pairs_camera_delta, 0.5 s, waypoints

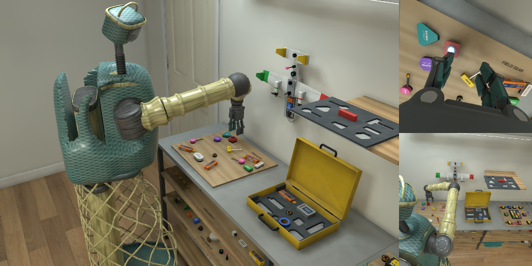R 228 -18 2334, 2 89 46, 58 36 -73, 58. Base. Camera 1188, -2 -89 -46

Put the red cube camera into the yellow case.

position x=-12 y=-6 z=+47 rotation rx=+0.5 ry=+0.0 rz=-0.3 | base forward=+0 left=+0 turn_left=+0.0
